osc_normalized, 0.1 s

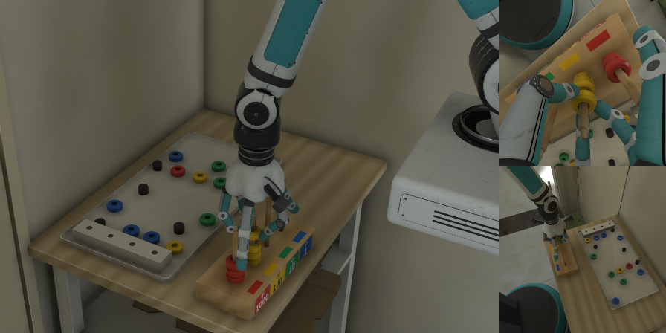R 412 142 113, 0 0 -100, 100 -4 0, 26, tips 0 -20 145, 89 -29 145, 13 18 145, -13 17 145, -95 -31 143. Base. Camera -53 1099 915, 38 -76 -53, -89 -46 3

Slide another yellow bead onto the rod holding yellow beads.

[-0.002, -0.003, -0.012, 0.000, 0.000, 0.000, 0.85, 0.000, 0.000, 0.000, 0.000, 0.000, 0.000, 0.000, 0.000, 0.000, 0.000, 0.000, 0.000, 0.000, 0.000, 0.000, 0.000, 0.000, 0.000]
